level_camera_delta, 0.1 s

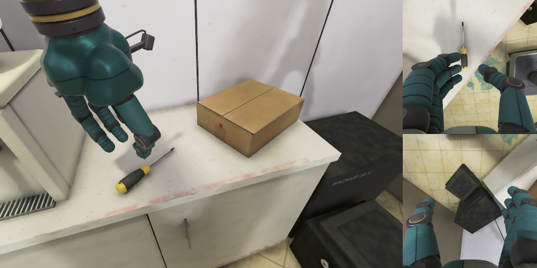R 554 155 255, 0 100 0, -88 0 47, 202, tips 0 -119 232, 37 116 235, 0 116 235, -37 116 235. L -160 281 328, 4 99 14, 79 5 -61, 47, tips 0 39 232, 37 -37 234, 0 -36 234, -37 -37 234. Camera 449, -1 63 78, 100 1 0

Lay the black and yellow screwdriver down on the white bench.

R500500500500500500500 L500498501499500500501t500500500i500500500m500500500r500500500
